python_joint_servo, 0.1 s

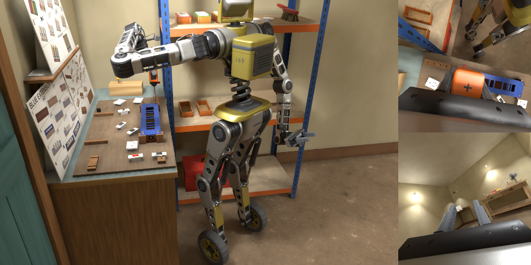R joints -21 21 -79 39 96 -102 28, -292 -202 781, -84 22 49, 12 97 -22, 40. L joints 68 65 -56 115 -71 101 107, 345 231 1063, -22 -31 -92, -82 57 0, 42. Torso joints 466. Base. Camera -864 1091 1504, 64 -61 -47, -70 -72 -1
right.servo_j([-0.363, 0.370, -1.375, 0.676, 1.681, -1.778, 0.491])
right.gripper.move(0.040)
left.servo_j([1.186, 1.130, -0.977, 2.002, -1.231, 1.755, 1.873])
left.gripper.move(0.042)
torso.move(0.466)
base.move(0.000, 0.000, 0.000)

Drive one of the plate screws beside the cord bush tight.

right.servo_j([-0.363, 0.368, -1.375, 0.671, 1.680, -1.778, 0.488])
left.servo_j([1.193, 1.190, -0.951, 2.043, -1.184, 1.770, 1.872])
left.gripper.move(0.032)
